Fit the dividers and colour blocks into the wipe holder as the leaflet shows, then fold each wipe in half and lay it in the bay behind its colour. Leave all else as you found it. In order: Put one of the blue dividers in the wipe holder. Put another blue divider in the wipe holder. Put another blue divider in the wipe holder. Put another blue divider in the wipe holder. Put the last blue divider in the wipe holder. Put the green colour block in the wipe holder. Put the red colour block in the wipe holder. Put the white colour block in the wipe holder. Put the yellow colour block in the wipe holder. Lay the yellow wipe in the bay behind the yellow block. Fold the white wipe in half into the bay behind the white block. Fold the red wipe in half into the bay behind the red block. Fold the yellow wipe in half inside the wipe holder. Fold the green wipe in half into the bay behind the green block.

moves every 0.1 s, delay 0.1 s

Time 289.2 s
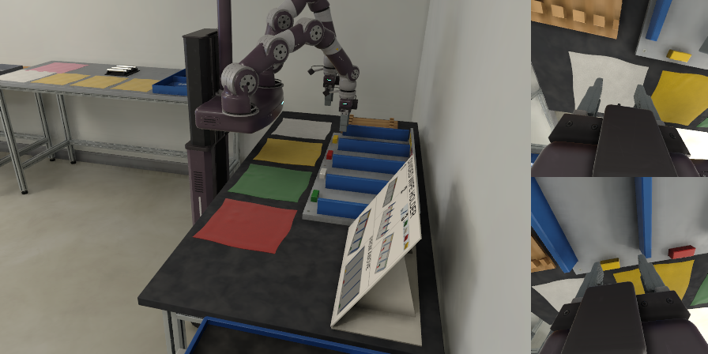C526 R584655693500600500475500403063e538553664 L571643740500600501475501403059e541523730

R510499480 L490508452
R510499480 L486508453
R510499480 L484508452498500500500
R510499480 L484508453
R511499479 L483508453
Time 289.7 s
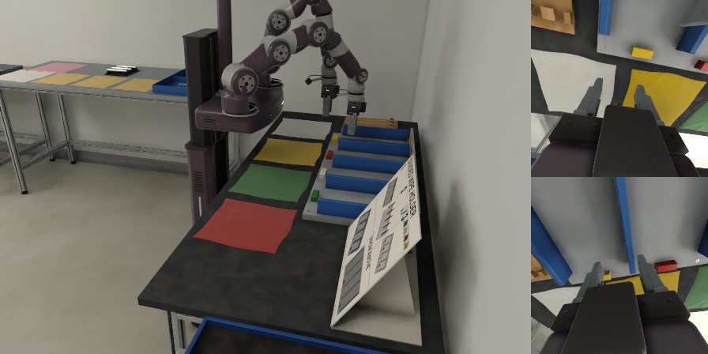C526 R590655682500600500475500403063e542554658 L565648715500600501475501403059e543524716

R510499480500500500497 L484508453
R510499480 L484508452
R511499480 L484508453
R510500482 L484507457
R508500484 L486507462
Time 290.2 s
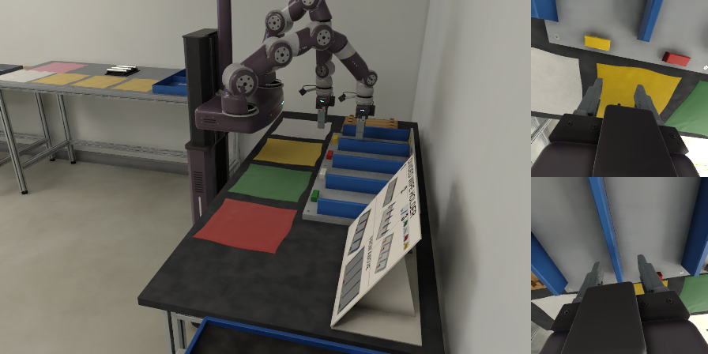C526 R597655672500600500475500403063e545555652 L558653691500600501475501403059e543527699

R506499488 L489505470
R504498491 L492503479
L495501488
R500499499
hold
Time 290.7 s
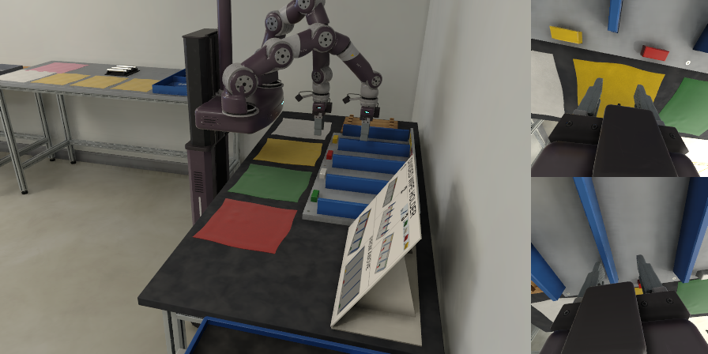C526 R600655667500600500475500403060e547556649 L554655679500600501475501403059e540529689

L499500500499500500500
hold
hold
hold
hold
hold
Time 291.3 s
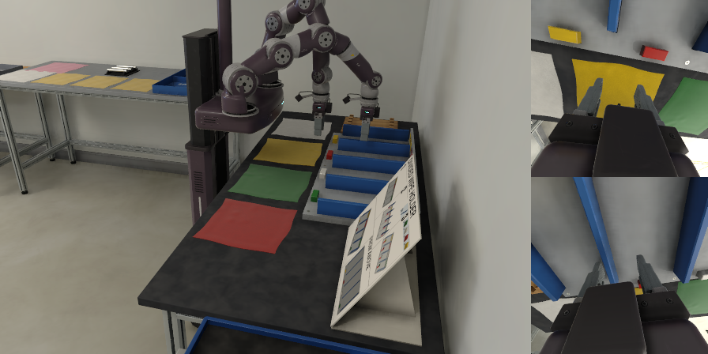C526 R600655667500600500475500403060e547556649 L554655679500600500475500403059e541529689

L498498499
hold
hold
hold
B497500500
B487500500
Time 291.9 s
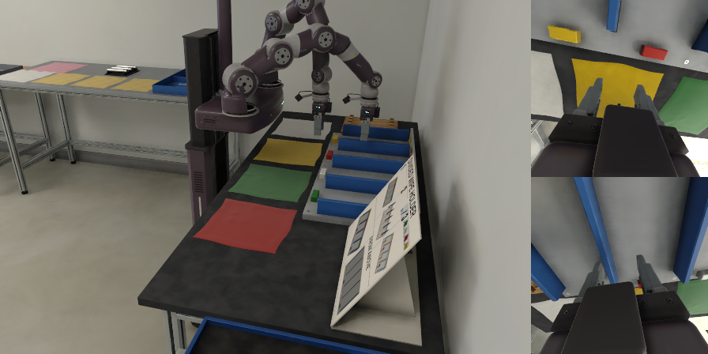C526 R600655667500600500475500403060e547556649 L554655679500600500475500403059e540529689

L498499500 B472499500
B459499501
B449499501
R496497500 B442499501
B439498501
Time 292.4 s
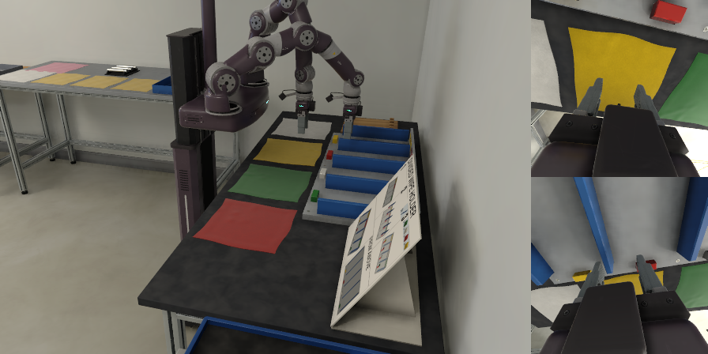C526 R581654672500600500475500403060e531555653 L535654684500600500475500403059e524529693

B441498501
B447499500
B455499500
B467499501
B481500501
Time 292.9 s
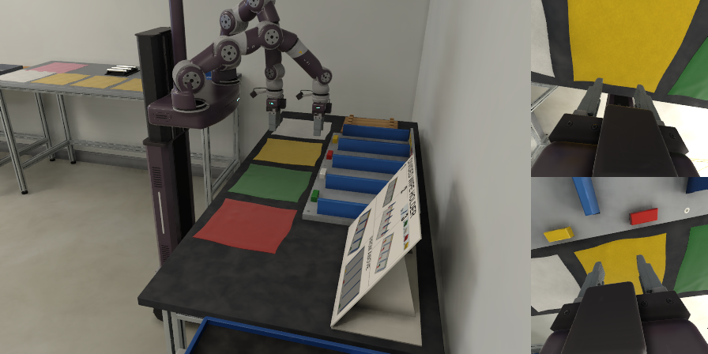C526 R553654678500600500476500403060e503556660 L507654690500600500476500403059e496529699

hold
hold
hold
hold
hold
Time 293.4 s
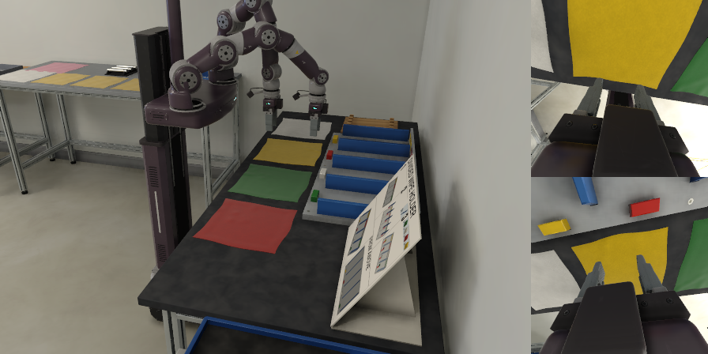C526 R551655679500600500476500403060e498556661 L506655691500600500476500403059e491529701

hold
hold
hold
R499506499 L500506500
R498512500 L498513500
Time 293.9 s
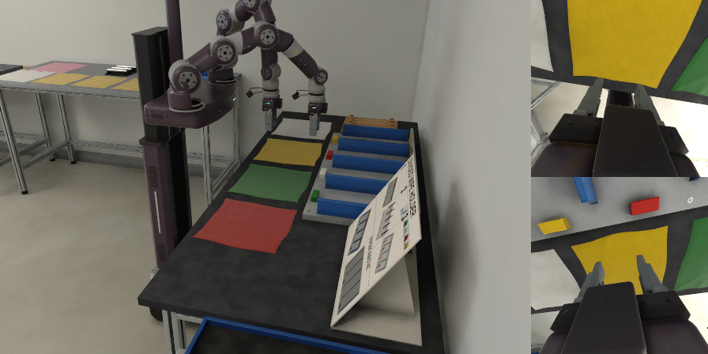C526 R551655679500600500476500403060e498556661 L505655691500600500476500403059e491529701

R498520500 L498520500
R499525499 L498526500
R499528499 L499529499
R498527499 L499528500500501500500
R498525499 L498526500
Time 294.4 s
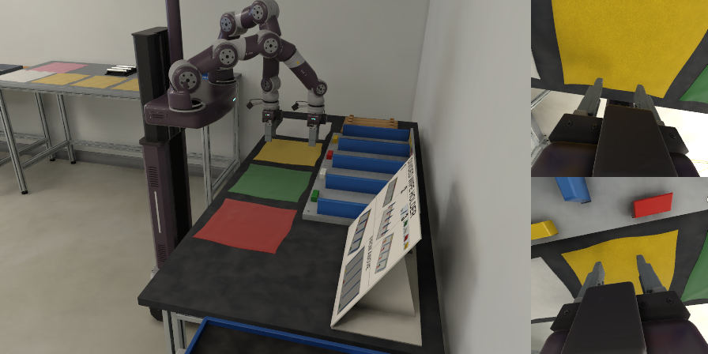C526 R550668679499600500476500403060e501564662 L505668691500600500476500403059e498539695

R498522499 L498523500
R499517500500501499500 L498517500
R499511500 L499511500
R498505500 L499506500
R499501500
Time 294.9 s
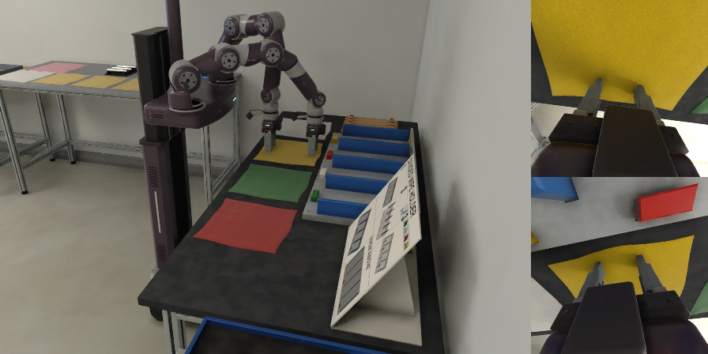C526 R550677679500600500475500403060e503572662 L504678691500600500475500403059e504550691

L499499500
hold
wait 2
R499500500 L499501500
R499502500
R499503500 L499502500
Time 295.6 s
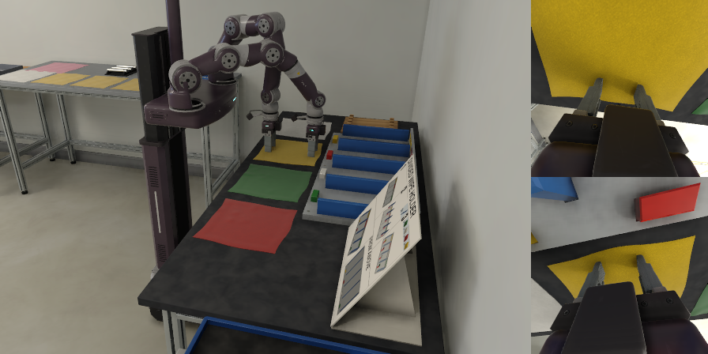C526 R550678679500600500475500403060e503572663 L504678691500600500475500403059e504551691

R499503499 L499502500
hold
R499503500500500501493 L499501500500500500495
hold
R498502499
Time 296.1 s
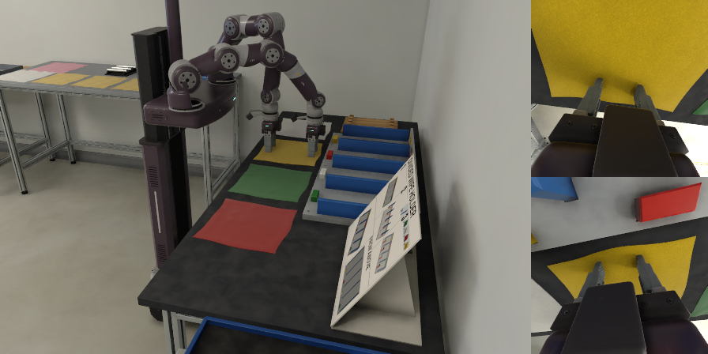C526 R550678679500600500475500403053e503573662 L504678691500600500475500403055e504551691

R498502499500500500500 L499502500
R498502499500500500493 L499502500500500500493
L499501500
hold
R498503499
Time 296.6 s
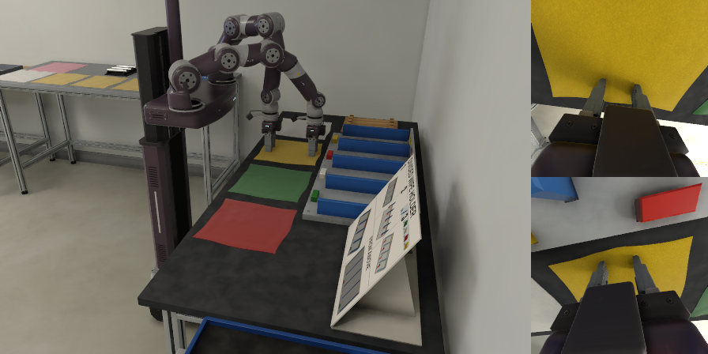C526 R550678679500600500475500403047e503572662 L504678691500600500475500403048e504551691

R498503499500500500494 L499501500500500499493
R498502499
L499502500500500500500
hold
R498502500500500501493 L499501500500500500494
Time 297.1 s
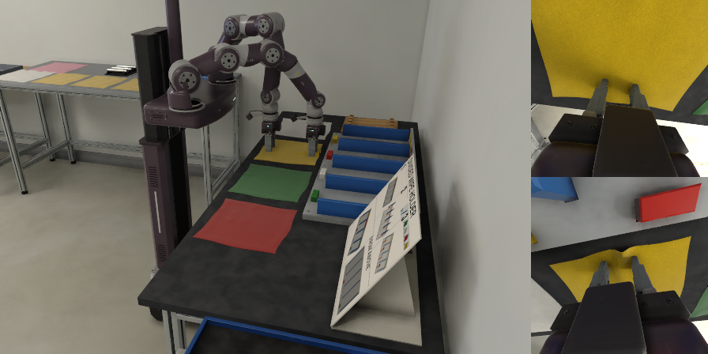C526 R550678679501600500475500403042e503572662 L504678691500600500475500403042e504551691

hold
R499503500
hold
R498502500500500500494 L499501500500500500493
hold
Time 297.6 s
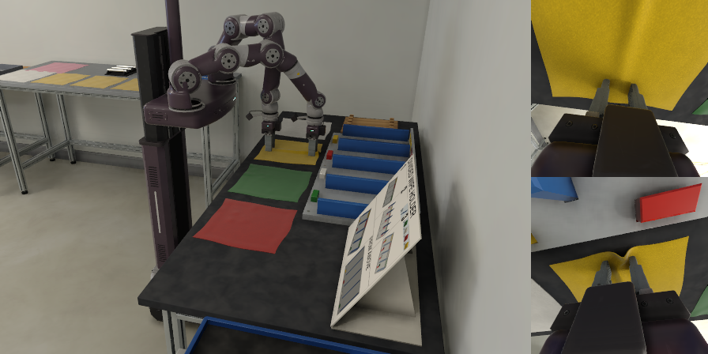C526 R550678679500600500475500403030e503573662 L504678691500600500475500403030e504551691

L500502500
hold
R498503499500500501493 L499501500500500499493
hold
L499501501500500500500
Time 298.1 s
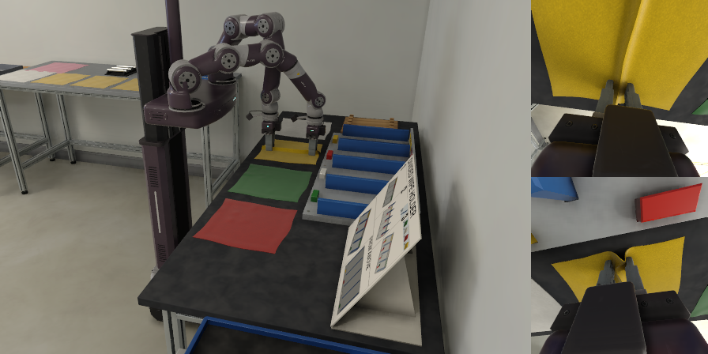C526 R550678679500600500475500403024e503573662 L504678691500600500475500403023e504551691

L499502501
R498502499500500500493 L499502500500500500494
hold
R499503500 L499501500
hold
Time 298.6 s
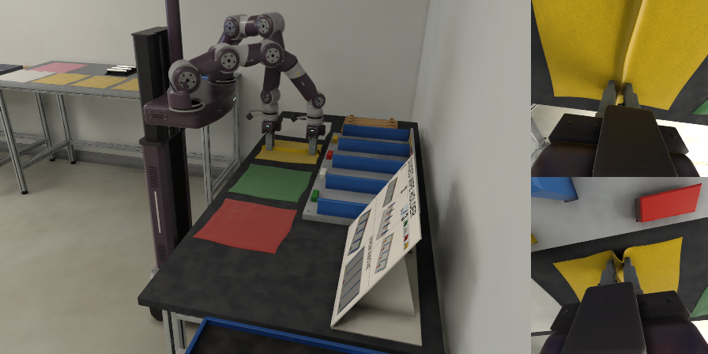C526 R550678679501600500475500403017e503572662 L504678691500600500475500403018e504551691

R498502500500500500494 L499501501500500500493
L499502501
hold
hold
R498503499500500501494 L499501500500500500495
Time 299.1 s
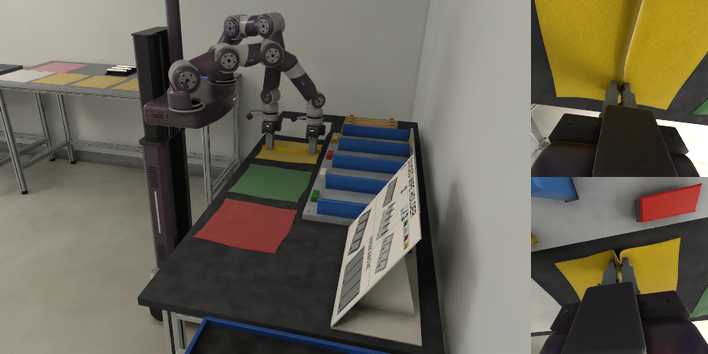C526 R550678679501600500476500403012e503572662 L504678691500600500475500403011e504551691

R498503499500500501494 L499501500500500500495
hold
R499502499
L499502500
hold
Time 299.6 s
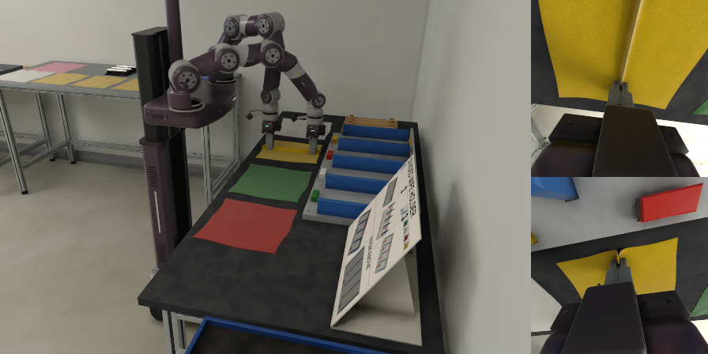C526 R550678679500600500476500403004e503573662 L504678691500600500475500403003e504551691

R499503499
L499501500
hold
R498502499
hold
L499502500
hold
R499503499 L499501500
hold
hold
R499502499
L499502500
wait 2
L499501500
R498503499
hold
R499502499
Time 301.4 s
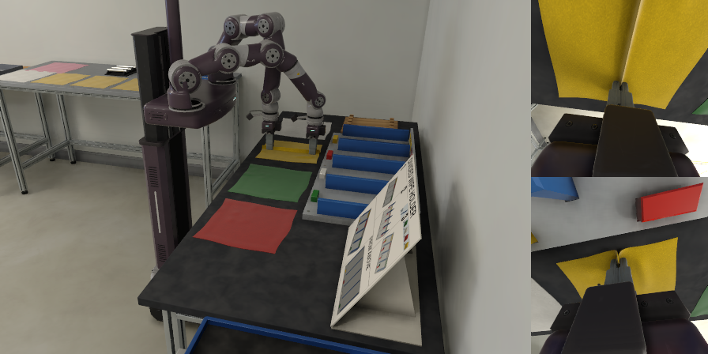C526 R550678679500600500475500403004e503573662 L504678691500600500475500403003e504551691

L499502500
hold
hold
R499503499 L499501500
hold
hold
R498502499
L499502500
hold
hold
R499503499 L499501500
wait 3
R499502499 L499502500
hold
hold
L499501500
R498503499
hold
R499502499
L499502500
hold
hold
R499503499 L499501500
hold
hold
R498502499
L499502500
hold
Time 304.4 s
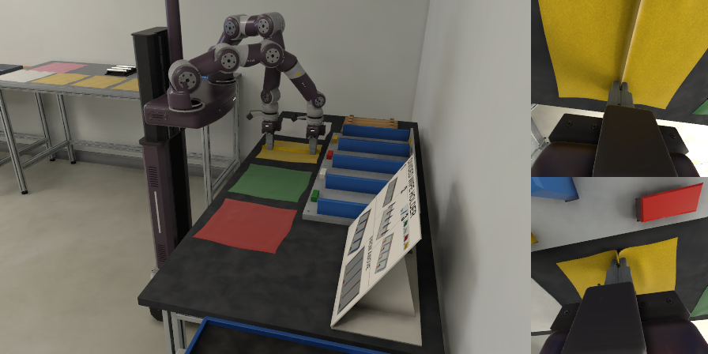C526 R550678679500600500475500403004e503573662 L504678691500600500475500403003e504551691

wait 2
L499501500
R499500499 L499499500
R499497499 L499497500
R499494499 L499493500500500499495
R498490500500500500495 L499490500
R498487500 L499488500
R499486500 L498486500
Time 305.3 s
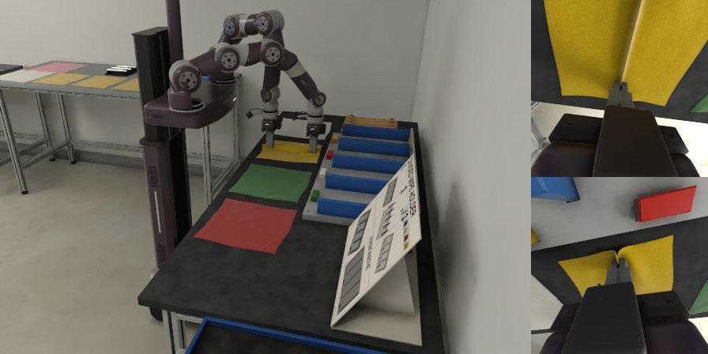C526 R550676679500600500475500403002e502571662 L505676691500600500475500403003e503549692

R500483499 L499483500
R499480499 L499481500
R499478500 L499479499
R499477500 L498477500
R499476500 L499477500
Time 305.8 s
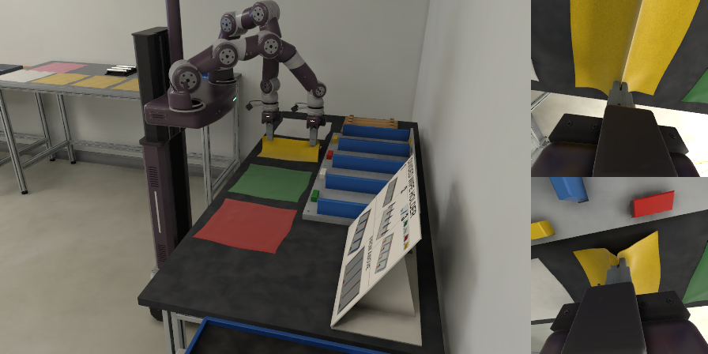C526 R550667679500600500475500403002e501563662 L504667691500600500475500403003e498540695

R499477500 L499477500e486482511
R499478500 L499478500e485483511
R499478500 L499479500e486485511
R499480500 L499481500e488486510
R499483499 L499483500
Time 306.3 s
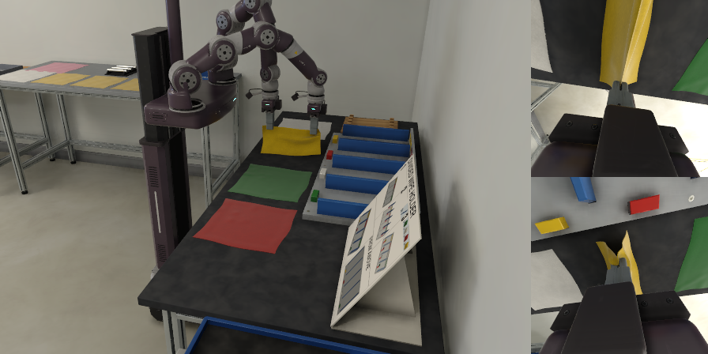C526 R550654679500600500475500403002e497555661 L504655691501600500475500403003e490529701

R500486499 L499486499
R499488499 L499488499
R499491500 L499491500
R499494500 L499494500
L499497500
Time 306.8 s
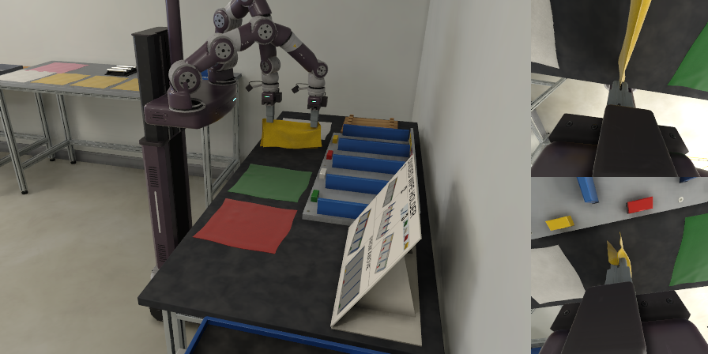C526 R550648679500600500475500403002e496551660 L504648691500600500475500403003e485524705

hold
hold
hold
R499498500
hold
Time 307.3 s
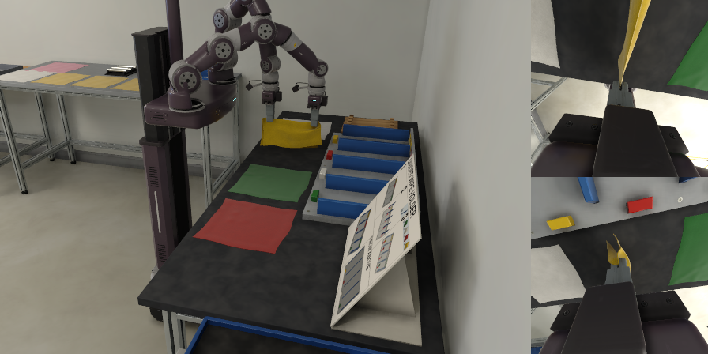C526 R550647679500600500475500403002e496551660 L505647691500600500475500403003e485524705

R499499500
hold
hold
hold
hold
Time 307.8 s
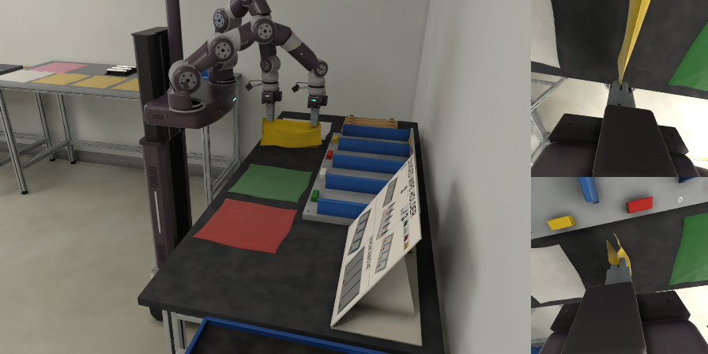C526 R550647679500600500475500403002e496551660 L504647691500600500475500403003e485524705

hold
hold
hold
hold
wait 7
R502494503502500499500 L501495503502500500500
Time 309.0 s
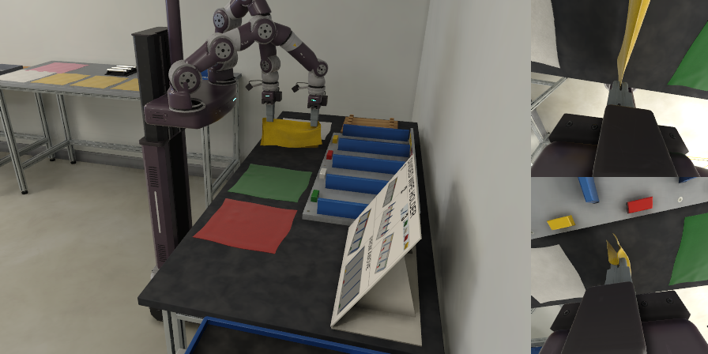C526 R550647679500600500475500403002e496551660 L504647691500600500475500403003e485524705

R505489507504501498500 L504489507505500499500
R508483510507501497500 L508484511507500498500
R511479513509500497500 L510481514509499498500
R513480515510500497500 L512481515511499497500
R514483515511500497500 L514483515511500497500
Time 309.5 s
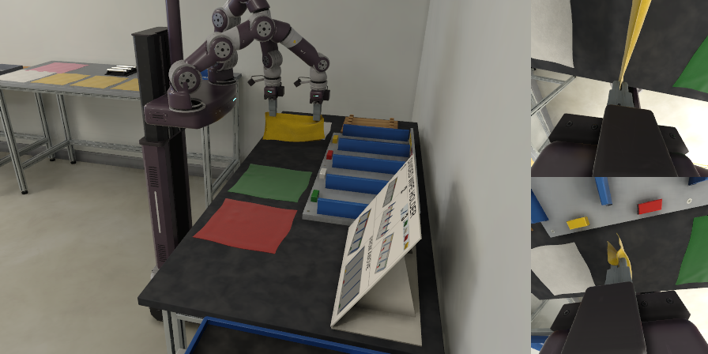C526 R554641683503600509475510404002e495549659 L508641696502600509475509404003e482521708

R515487515511500497500 L515486515511500497500
R516490515511500497500 L515490515511500497500
R516492514510500497500 L516493515511500497500
R516494513510500496500 L516494514511500497500
R515495513510500496500 L514494513510500497500
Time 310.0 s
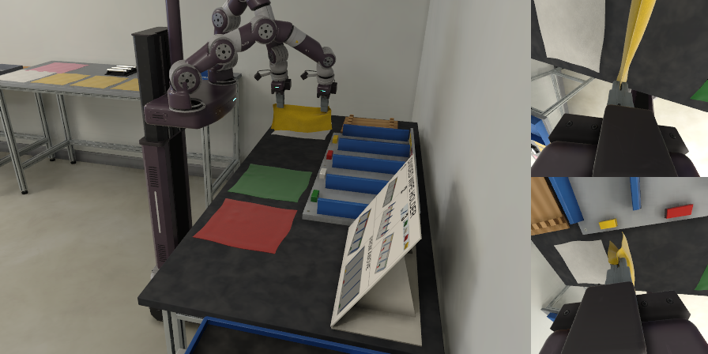C526 R562634691507596527476528407002e497551657 L516635704506596527476528407003e482520709

R513495512509500497500 L512495511509500497500
R510495509507500498500 L509496509507500498500
R506497506504501499500 L506497507505500498500
R503498503502501499500 L502498503503500499500
R500499500501500499500 L499499501
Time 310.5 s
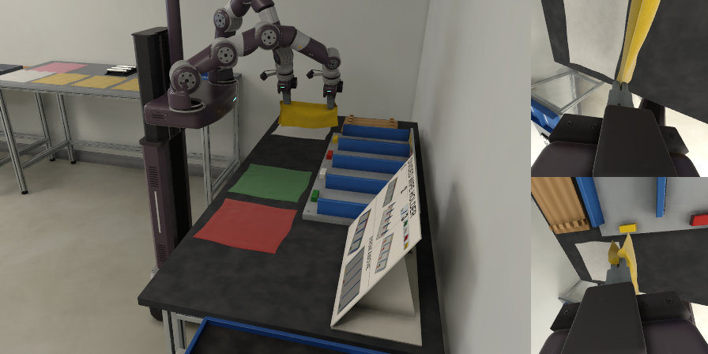C526 R568632697510591540477541412002e500556656 L523633710510591540477541412003e485522707

hold
hold
hold
B502500500
R499499500 B509502500
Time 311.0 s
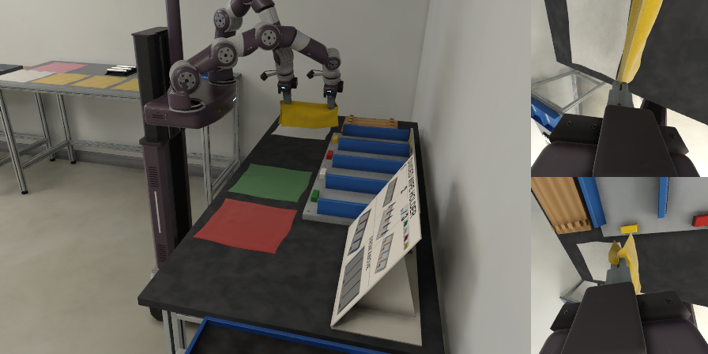C526 R569632697511591541477542412002e500556656 L523633710510591541477542412003e485522707

B520505500
B531507501
B541509501
B549511501
B555513501
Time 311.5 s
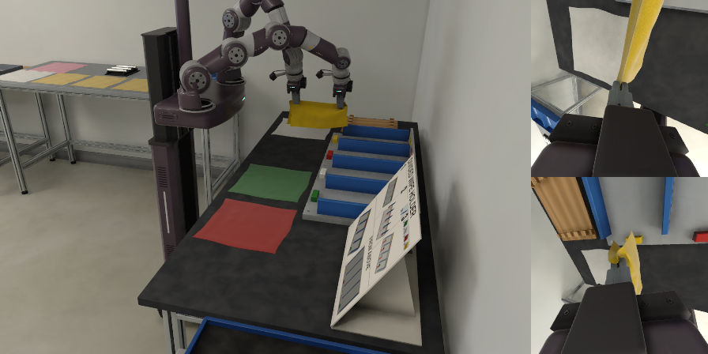C526 R581632697511591541477542412002e513556656 L535633710510591541478542412003e498522707

B559514501
B560514501
B560514501
B557513501
B552512500
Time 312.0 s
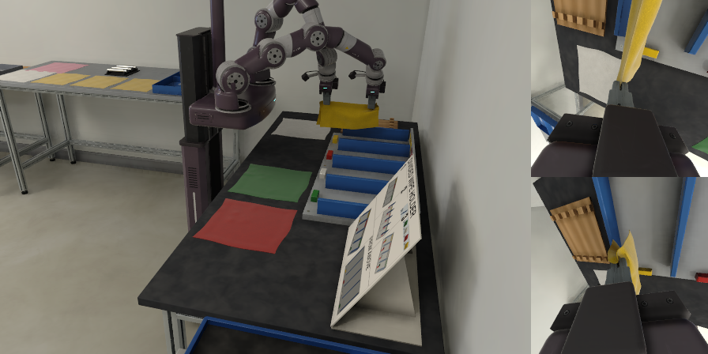C526 R614632697510591541477542412002e545556656 L568633709510591541478542412003e530522706

B545510500
B538508501
B528506501
B516504500
hold
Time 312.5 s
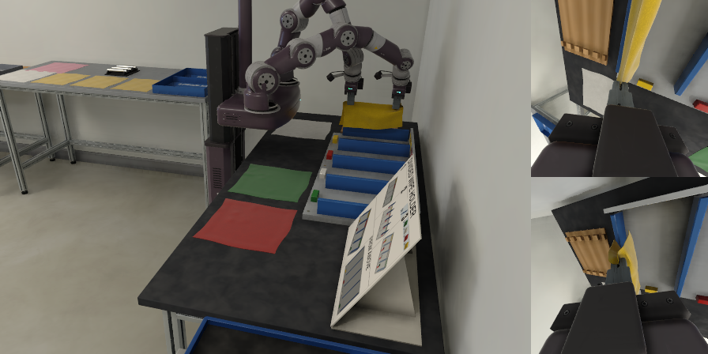C526 R637632697510591541478542412002e568556655 L591633709510591541478542412003e552522706

hold
hold
hold
hold
hold
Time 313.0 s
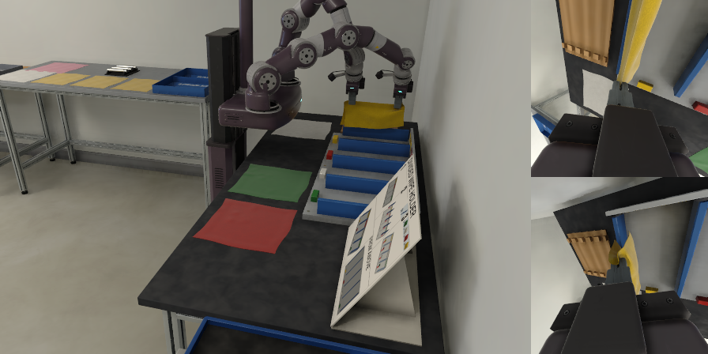C526 R637632697511591541478542412002e569556655 L591633709510591541478542412003e554522706

hold
hold
hold
hold
hold
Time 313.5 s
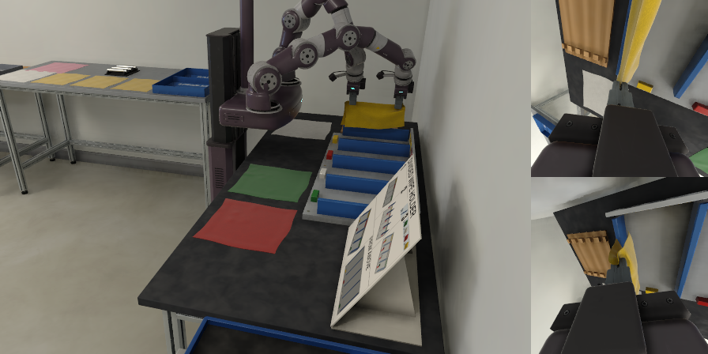C526 R638632697511591541478542412002e569556655 L592633709510591541478542412003e554522706

hold
hold
hold
hold
hold
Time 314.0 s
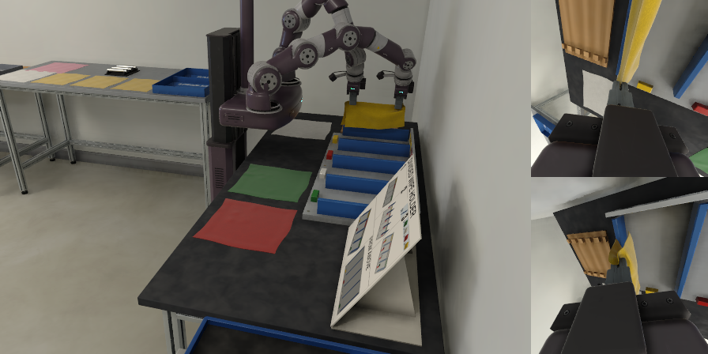C526 R638632697511591541478542412002e569556655 L592633709510591541478542412003e554522706

hold
hold
hold
hold
hold
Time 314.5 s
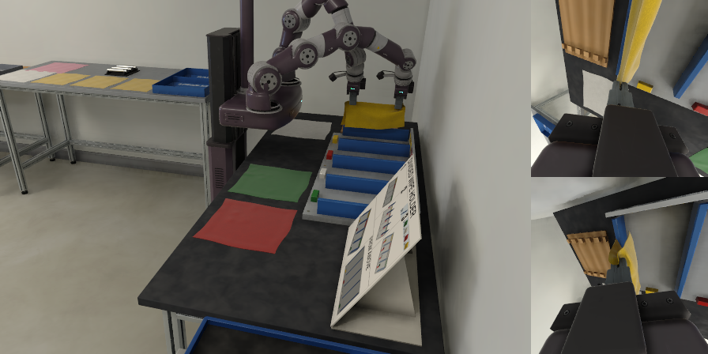C526 R638632697511591541478542412002e569556655 L592633709510591541478542412003e554522706

R500503500 L501503500
R502507500 L503507501
R504512501 L505512502
R506515502 L506515502500501499500
R504517504 L505517504
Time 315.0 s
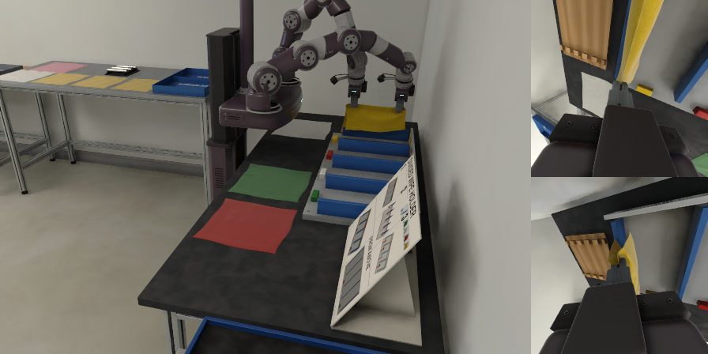C526 R639636697510591541478542412002e571559656 L594637710509591541478542412003e557524705

R502517505 L503516505
R501517505 L501517505
R500517504 L500517504
R498516499 L499516499
R496515492499500500500 L497515492499500500500
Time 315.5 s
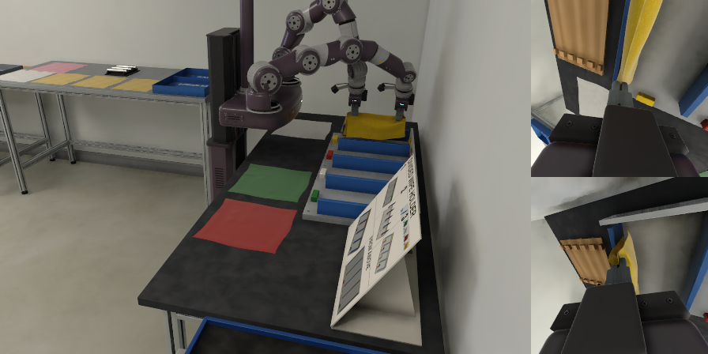C526 R641646700511591541478542412002e573568657 L596647712510591541478542412003e563531703

R495513486 L495513487498500500500
R495512484498500500500 L495512484
R495511484 L494512484498500500500
R494511485498500501500 L494512484498500501500
R494511485498500501500 L495511485498500501500
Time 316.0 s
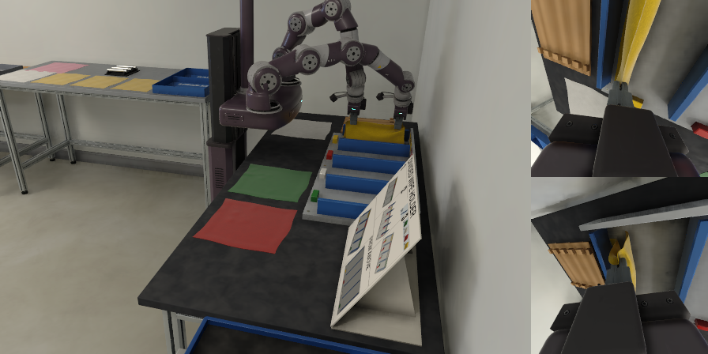C526 R639654692510592539477540411002e574569655 L594654705510592539478540411003e566536697

R495512485498500500500 L495512485498500501500
R495512486498500500500 L495513485497500500500
R495513486497500501500 L495514486497501500500
R495514487496500501500 L495514487496501501500
R495515488497500501500 L495515488496500501500
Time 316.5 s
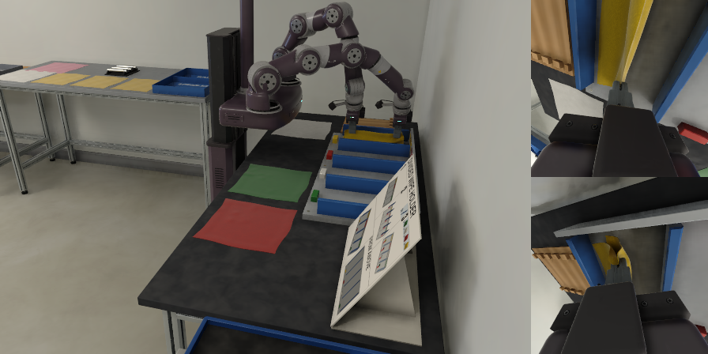C526 R637661685509594534477535409002e574570652 L592662697509593535477536410003e567542691

R495515488497500501500 L496515488496500501500
R495515487496500501500 L496515488496500501500
R496514488496500500500 L496513488
R496512490497500500500 L496511490497500500500
R497508493 L496509493497500500500
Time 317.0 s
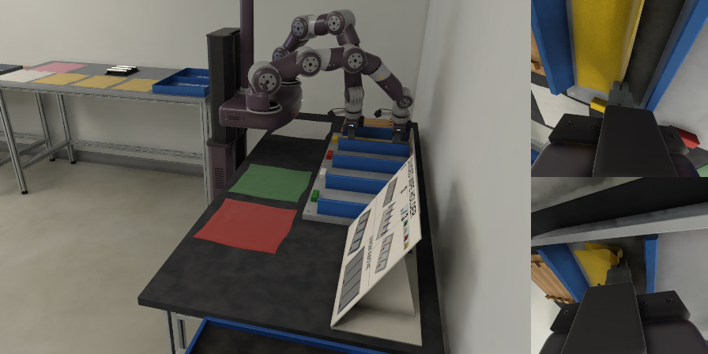C526 R636669678507596528477529407002e575574651 L590670691507595530476530408003e569548687

R498505495498500500500 L497506495
R498503497 L498503497499500501500
hold
hold
hold
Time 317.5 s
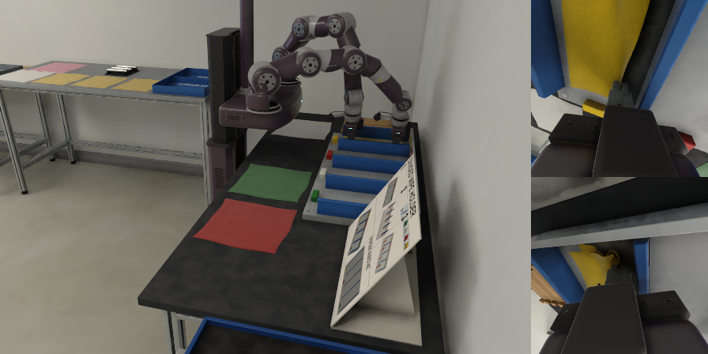C526 R635671676507596527477528407002e576575650 L590672689507596527476528407003e570550686

R499498501500500500512 L499498502500500500512
R500497502 L500496502
R500496503 L500496502
R499497502 L500497502
R499494500 L499495501
